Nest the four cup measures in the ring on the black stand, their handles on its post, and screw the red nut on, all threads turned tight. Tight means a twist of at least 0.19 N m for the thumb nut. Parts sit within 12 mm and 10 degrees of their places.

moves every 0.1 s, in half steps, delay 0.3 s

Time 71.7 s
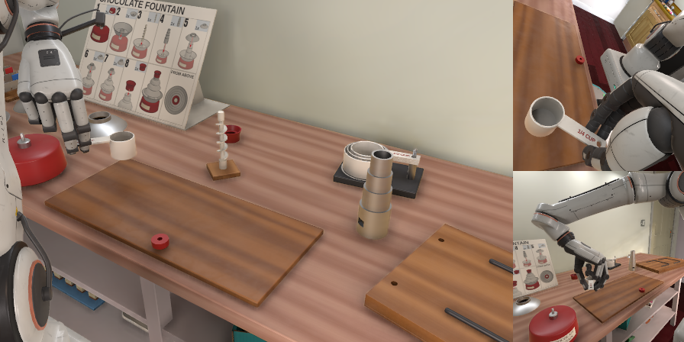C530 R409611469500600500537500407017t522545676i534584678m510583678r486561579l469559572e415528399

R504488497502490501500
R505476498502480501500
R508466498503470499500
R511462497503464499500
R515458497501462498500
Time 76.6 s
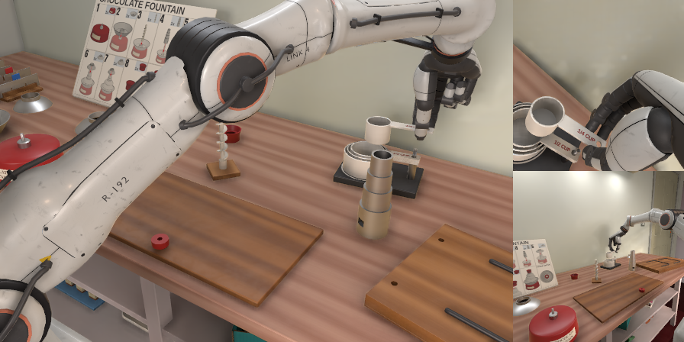C530 R582606476498600502539499592017t522546676i534584678m510583678r486561579l469559572e489547384

hold
R496498498500498500500
hold
hold
R492502498502500501500
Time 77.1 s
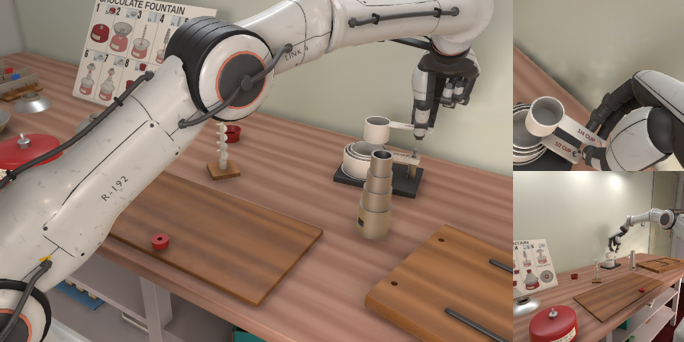C530 R581606476498600502539499592017t522546676i534584678m510583678r486561579l469559572e489547384

R484508496
R480508494502498501500
R482508495502498501500
R490514497
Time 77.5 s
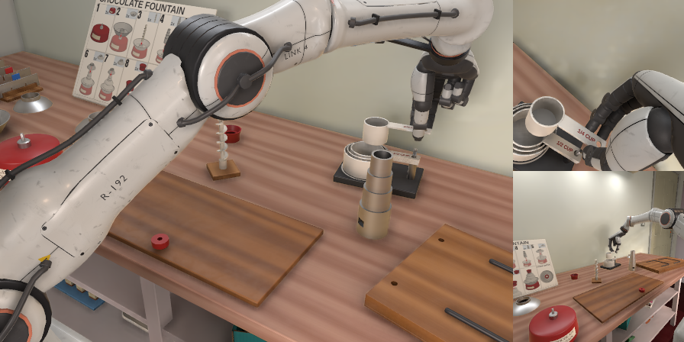C530 R580607476498600503538498592017t522546676i534584678m510583678r486561579l469559572e488546384

R496518498
R496520498
R498518499
R498516499
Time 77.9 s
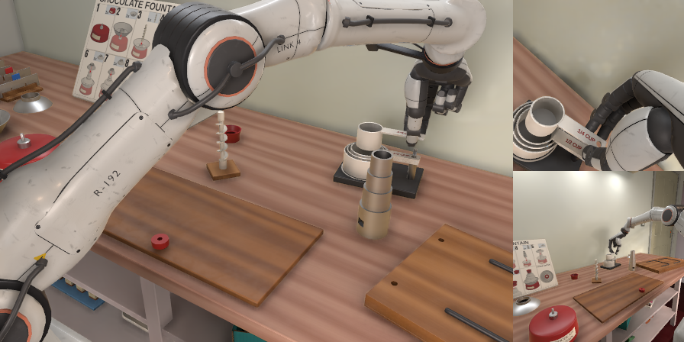C530 R578610475498600503537498593017t522546676i534584678m510583678r486561579l469559572e486543383

R498514499
R498510499
R498508499
R498508499
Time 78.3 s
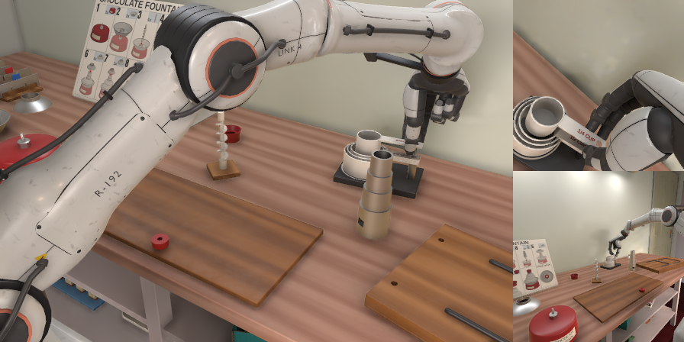C530 R578614475497600503537498593017t522546676i534584678m510583678r486561579l469559572e486543383

R496510498
R496510498
R498508499
R498508499
